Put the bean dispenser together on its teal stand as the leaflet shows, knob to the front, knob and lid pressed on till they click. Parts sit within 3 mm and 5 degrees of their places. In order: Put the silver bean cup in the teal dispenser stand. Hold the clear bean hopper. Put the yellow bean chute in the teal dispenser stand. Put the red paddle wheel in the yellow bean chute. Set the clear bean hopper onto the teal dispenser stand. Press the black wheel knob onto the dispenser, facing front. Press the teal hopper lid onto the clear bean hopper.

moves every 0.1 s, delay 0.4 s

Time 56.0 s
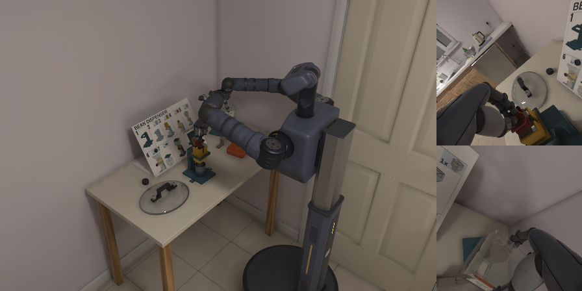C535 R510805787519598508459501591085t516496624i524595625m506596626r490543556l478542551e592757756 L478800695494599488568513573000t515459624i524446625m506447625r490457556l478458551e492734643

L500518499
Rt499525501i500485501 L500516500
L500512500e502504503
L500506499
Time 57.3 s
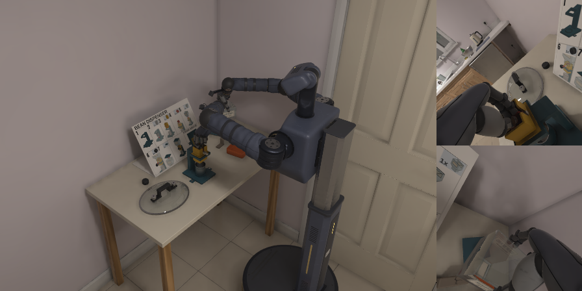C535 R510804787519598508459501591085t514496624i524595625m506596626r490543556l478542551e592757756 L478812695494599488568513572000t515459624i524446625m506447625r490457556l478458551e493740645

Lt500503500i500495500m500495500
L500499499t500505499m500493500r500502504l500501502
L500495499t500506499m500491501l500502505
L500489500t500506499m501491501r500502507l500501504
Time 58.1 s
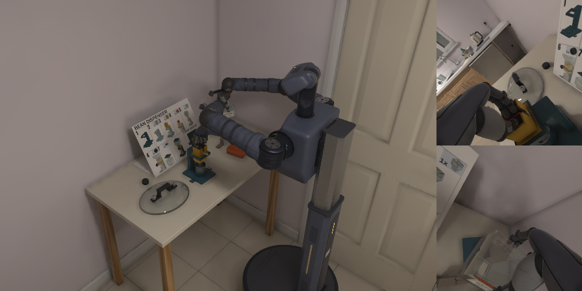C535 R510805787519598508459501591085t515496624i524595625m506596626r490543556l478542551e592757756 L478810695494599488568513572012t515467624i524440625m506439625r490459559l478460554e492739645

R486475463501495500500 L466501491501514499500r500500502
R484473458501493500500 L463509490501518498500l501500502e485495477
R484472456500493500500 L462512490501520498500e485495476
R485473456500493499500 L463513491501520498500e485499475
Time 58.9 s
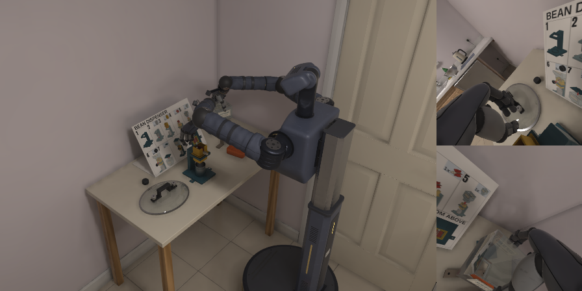C535 R502791766518598511449500586085t515496624i524595625m506596626r490543556l478542551e585751753 L459805691494599491587510548013t515468625i524440625m506439625r490460566l479460559e484733630

R484482452500493500500e475490482 L463516491501520499500
R483484452500493499500e475490480 L463516491501520499500
R482488452500493500500e476490479 L464516491501519498500
R483493451500493500500t500525501e476487477 L465519491502519498500
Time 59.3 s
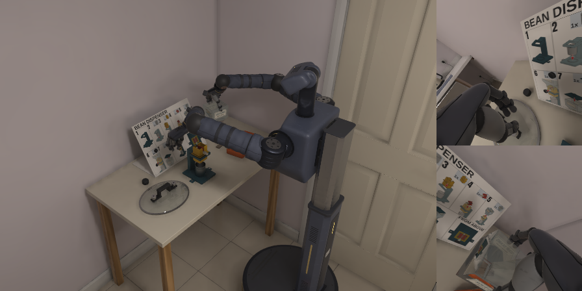C535 R495781746517598513440500580085t516496624i524595625m506596626r490543556l478542551e576746747 L443811687495600494597507522013t515468625i524440625m506439625r490460566l479461560e478735619

R483496450500493500500e478486476 L465520492502520498500
R482497450499493500500e477489473 L465521492501520498500
R483500452499494500500e478495472 L467524493501520498500
R484501456500496500500e479497471 L470526494502519498500
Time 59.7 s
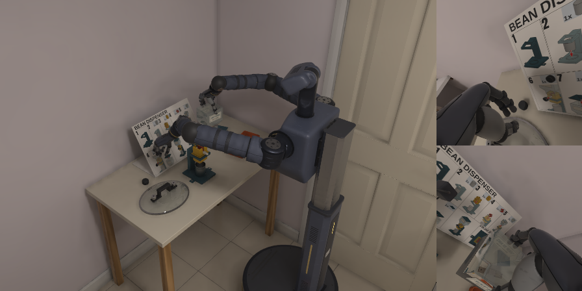C535 R488775725515598515432499573085t517496624i524595625m506596626r490543556l478542551e566741738 L427818683496600496600504492013t515468625i524440625m506439625r490460566l479461560e475740610

R488503464t499525501i500485501e484494475 L474530494502519499500
R492505474e489492481 L478533495502519499500
R496504487e495495490 L487537497502515499500
L494537500501510500500
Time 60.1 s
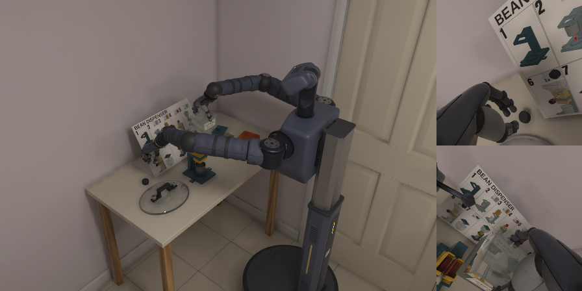C535 R480775704514598516425500566085t517496624i524595625m506596626r490543556l478542551e556738726 L413828680499600497593500463013t515468625i524440625m506439625r490460566l479461560e474750607

L499525501
L501509501501501500500
hold
hold
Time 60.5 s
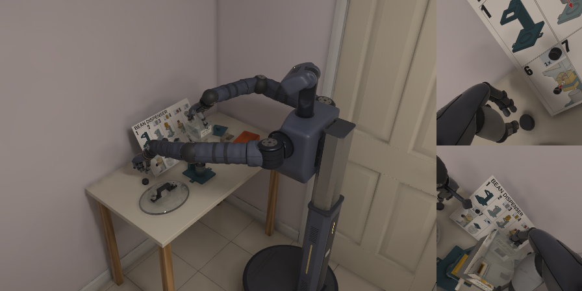C535 R477777695514598517425500566085t515496624i524595625m506596626r490543556l478542551e553736721 L405843678500600500581499442013t515468625i524440625m506439625r490460566l479461560e476766611

hold
hold
R500502500 Lt500508499i499491500m500491500
R501505499e501495500 Lt500516499i499483500m500483500
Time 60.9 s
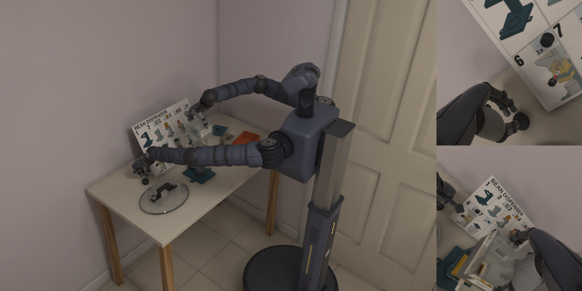C535 R477777695514598516425500566085t515496624i524595625m506596626r490543556l478542551e553736721 L405847678500600500580500440013t515468625i524440625m506439625r490460566l479461560e477768612

R501507498e501494500 Lt500520500i500479500m500479500
R500507499501500501500e501496500 Lm500486500
R500509500e500500500 L500500500
R500508500500500500500 Li500498500
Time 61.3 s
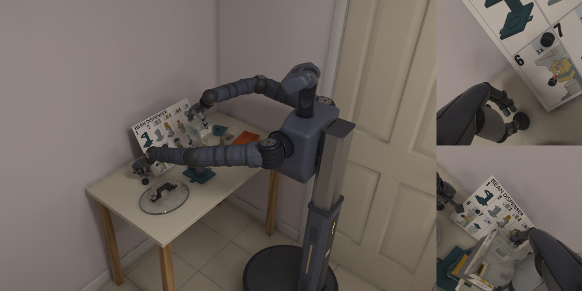C535 R477777695514598516425500566085t515496624i524595625m506596626r490543556l478542551e553736721 L405847678500600500580500440021t515471624i524435625m506435625r490460566l479461560e477768612

hold
R501501500
hold
hold
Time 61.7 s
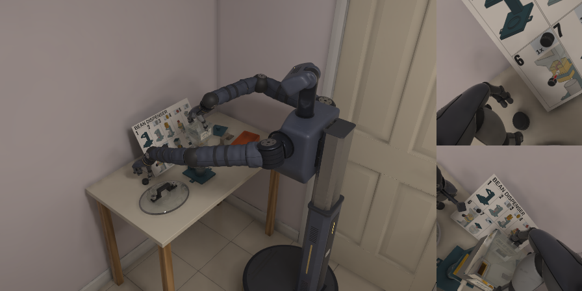C535 R477781695514598517425499566085t515496624i524595625m506596626r490543556l478542551e553735721 L405847678500600500580500440056t515488624i524418625m507417625r490460566l479461560e477768612

hold
hold
R500499500
R500499499
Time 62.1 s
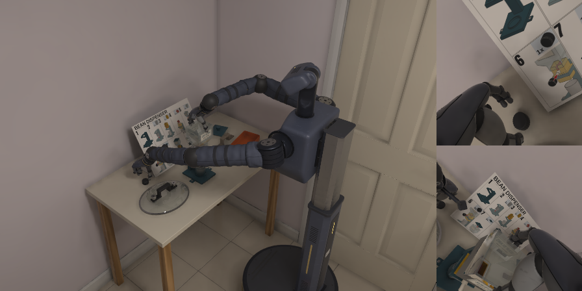C535 R477782695514598517425499566085t515496624i524595625m506596626r490543556l478542551e553735721 L405847678500600500580500440057t515489624i524417625m507417625r490460566l479461560e477768612

Rt502525501i498485501
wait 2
Rt500513501i500492501m500495500 L500509500t500494500i500505500m500505500
R500499500t499500500i501500500m501500500 L500519500
Rt499499500i500501500m500502500 L501522500i500505500m500505500
Rt499498500i500503500m500503500 L500517500499500501500t500496500i500505500m500505500
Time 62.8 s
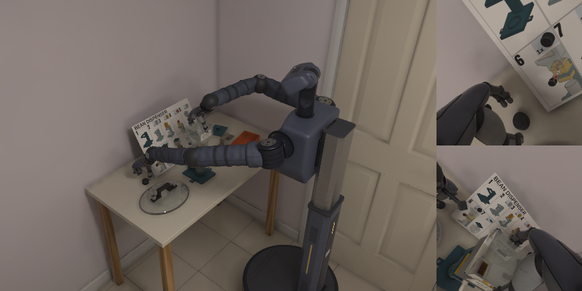C535 R477782695514598517425499566085t516496624i524595625m506596626r490543556l478542551e553735721 L405847678500600500580500440057t515489624i524417625m507417625r490460566l479461560e477768612

Rt500497500i500504500m500504500 L500510500t500496500i500505500m500505500
R501498500t500494499i500505500m500507500r500499502l500499501 Lt500496500i500505500m500505500
R501493500t500494499i499504500m500507500r500498504l500500503 Lt500496500i500505500m500505500
R500487500t500497500i499505499r500499503l500499504 Lt500496500i500505500m500505500
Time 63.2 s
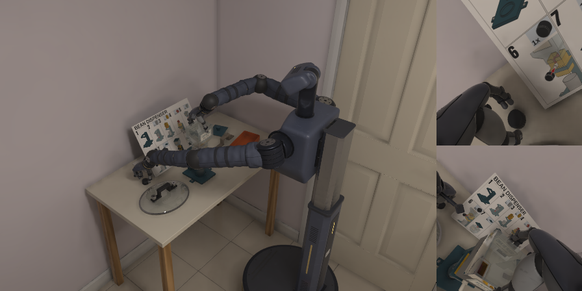C535 R477782695514598517425499566089t515494624i524597625m506598626r490543556l478542551e553735721 L405854678501600500580500440046t515484624i524423625m507423625r490460566l479461560e481775617

R500479500r500499506l501497504 Lt500496500i500505500m500505500
R500475500l501498505 Lt500495500i500505500m500505500
R500482500r500499505 Lt499500500i500499500m500505500
Rr500500502 Lt500492498i499503499m500503499l500500499
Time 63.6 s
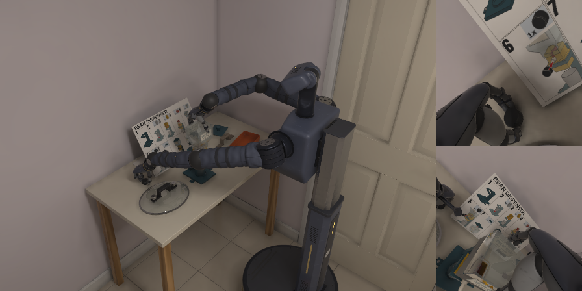C535 R477780695514598517425499566096t515488623i524603625m506604626r490542558l478541552e553735721 L405856678500600499580500440036t515479625i524428625m506428625r490460566l479461560e482776618

Rr500500502l500500502 Lt502477493i498510497m499508496r500500497l501500498
R500500500 Lt503472491i498513496m499510495l501500497
Lm499511495r500500497
Li498514496m500512495r500500497l501500497
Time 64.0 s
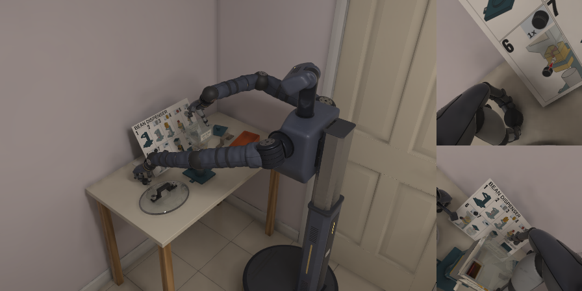C535 R477772695514598517425499566096t515488623i523606624m506606626r490540565l479539558e554731720 L405856678500600499580500440031t515479625i524431625m507433626r490460566l479461560e482776618

R501500502t500509502i500496501m500496500 L501497500t502475492m500513495r500500497
R505499515t500517502i500488501m500488500 L500488500501500500500t502474491i498515496r500500497l500500498
R509499530499501501500t500516501i500488501 L500477500501501502500t502473491r500500497l500500498
R511501539t500511500m500489500e520501529 L503470499502502506500t502472491m500513495l500500498e482464470
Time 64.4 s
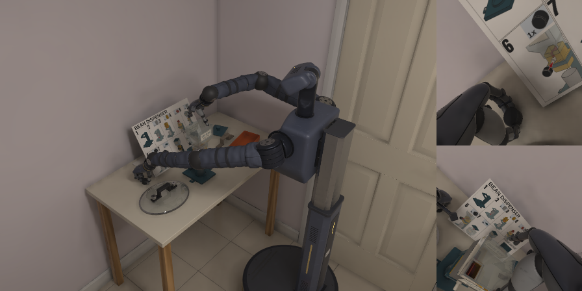C535 R477772695514598517425499566096t515488623i523606624m506606626r490540566l478539560e554731720 L405856678500600499580500440027t516475624i524432625m505433625r490460563l479461557e482776618

R513505541498502501500t500509499i500492499m500489499e521503529 L509469497504503509500i498516496m500514495r500499497l500499498
R512507539498502502500t500506500i500491500m500489500e522505528 L513473494505503510500t503471490
R510509534t500506500i500490500m500489500 L517479493505503509500t503468489i498517495m500515494l500499499
R508510531499501501500t500505500i501496500m500495500 L519483494504503508500t504466487i498518494m500516493r499499499l500499499
